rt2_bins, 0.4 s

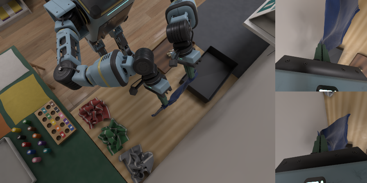R 671 -219 368, 62 -1 -79, -79 0 -62, 2. L 670 -46 365, 60 -1 -80, -80 0 -60, 2. Base. Camera 721 -421 1004, -23 23 -94, 70 71 0

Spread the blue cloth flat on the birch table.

0 128 128 128 128 128 128 255 128 128 128 128 128 128 255 128 128 128
